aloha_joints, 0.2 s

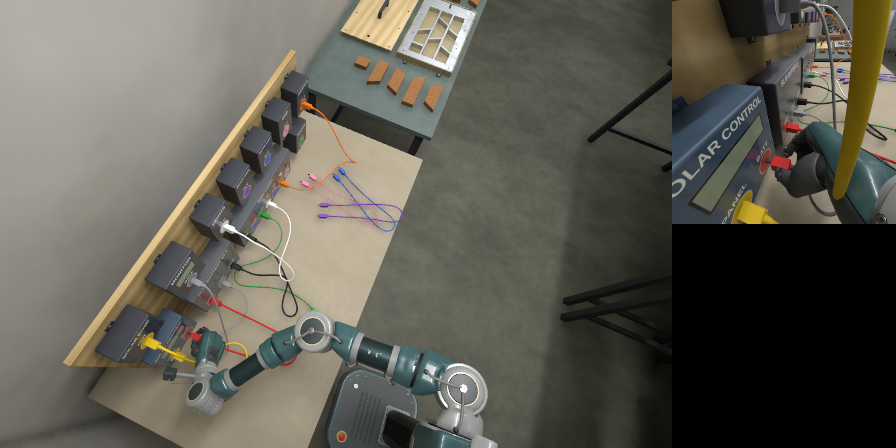R joints 75 7 -97 56 -148 92 -15, 728 -73 107, 64 -4 -77, -7 -100 0, 0, tips 14 39 123, 15 64 125, 7 45 62, -10 43 56, -22 42 51. Torso joints 777. Base. Camera 391 -96 1211, 5 -40 -91, -94 -32 9
[1.306, 0.117, -1.691, 0.975, -2.585, 1.598, -0.254, 0.00, 0.014, 0.039, 0.123, 0.015, 0.064, 0.125, 0.007, 0.045, 0.062, -0.010, 0.043, 0.056, -0.022, 0.042, 0.051, 0.777, 0.000, 0.000, 0.000]

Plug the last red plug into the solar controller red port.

[1.288, 0.129, -1.727, 1.017, -2.673, 1.591, -0.126, 0.00, 0.022, 0.079, 0.098, 0.025, 0.018, 0.098, 0.007, 0.045, 0.062, -0.011, 0.043, 0.056, -0.022, 0.042, 0.051, 0.777, 0.000, 0.000, 0.000]
